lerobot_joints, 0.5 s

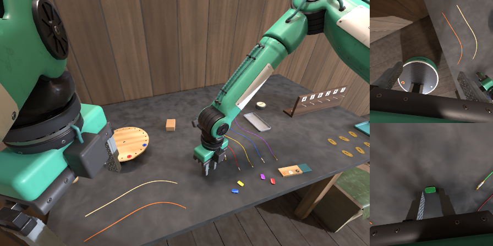R joints -51 129 16 113 99 -44 79, 493 -400 12, 1 -1 -100, -59 -81 0, 30. L joints 108 2 -91 66 107 -97 65, 630 -77 304, 0 0 -100, 0 -100 0, 110. Torso joints 580. Camera 467 25 540, 20 -77 -61, -97 -24 -2
{"right_j1.pos": -51.1, "right_j2.pos": 128.7, "right_j3.pos": 16.4, "right_j4.pos": 113.2, "right_j5.pos": 98.8, "right_j6.pos": -44.2, "right_j7.pos": 79.1, "right_grip.pos": 27, "left_j1.pos": 108.2, "left_j2.pos": 2.5, "left_j3.pos": -91.0, "left_j4.pos": 66.2, "left_j5.pos": 106.6, "left_j6.pos": -97.0, "left_j7.pos": 64.7, "left_grip.pos": 100, "t1.pos": 579.8}

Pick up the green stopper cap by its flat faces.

{"right_j1.pos": -51.1, "right_j2.pos": 128.7, "right_j3.pos": 16.4, "right_j4.pos": 113.1, "right_j5.pos": 99.0, "right_j6.pos": -44.2, "right_j7.pos": 79.3, "right_grip.pos": 15, "left_j1.pos": 108.1, "left_j2.pos": 2.4, "left_j3.pos": -91.0, "left_j4.pos": 66.1, "left_j5.pos": 106.6, "left_j6.pos": -97.1, "left_j7.pos": 64.7, "left_grip.pos": 100, "t1.pos": 579.6}
